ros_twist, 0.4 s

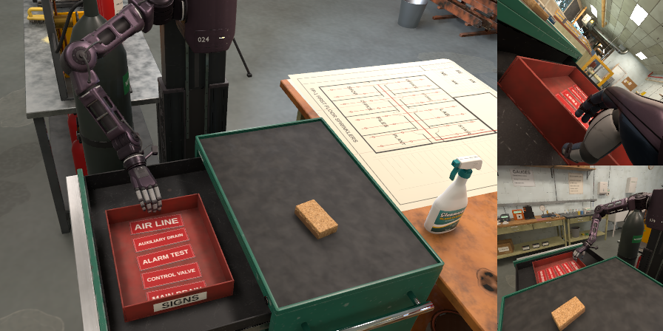R 517 -288 901, 38 7 -92, 90 19 38, 40, tips 12 13 104, 18 65 105, 3 65 105, -10 65 102, -24 67 92. Camera 1517 -443 1876, -71 31 -63, 34 94 8

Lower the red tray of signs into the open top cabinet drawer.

twist: {linear: {x: -0.029, y: 0.001, z: 0.179}, angular: {x: 0.00, y: 0.00, z: 0.00}}
gripper: {position: 0.039}
thumb: {thumb_x: 0.000, thumb_y: 0.000, thumb_z: 0.000}
index: {index_x: 0.000, index_y: 0.000, index_z: 0.000}
middle: {middle_x: 0.000, middle_y: 0.000, middle_z: 0.000}
ring: {ring_x: 0.000, ring_y: 0.000, ring_z: 0.000}
little: {little_x: 0.000, little_y: 0.000, little_z: 0.000}
